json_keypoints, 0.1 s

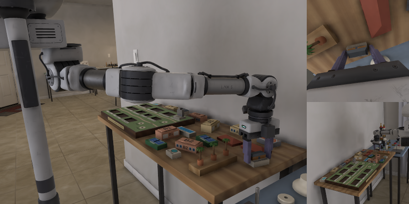R 698 -452 844, 0 0 -100, 97 -23 0, 67. Base. Camera 97 -851 1178, 49 84 -21, 86 -51 -5
{"arm": {"points": [698.2, -452.2, 963.5, 655.4, -442.2, 843.7, 739.8, -462.4, 843.3]}, "base": [0.0, 0.0, 0.000]}

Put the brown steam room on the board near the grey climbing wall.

{"arm": {"points": [697.9, -451.9, 961.2, 664.5, -444.3, 841.3, 730.3, -460.0, 841.1]}, "base": [-0.1, -0.1, 0.000]}
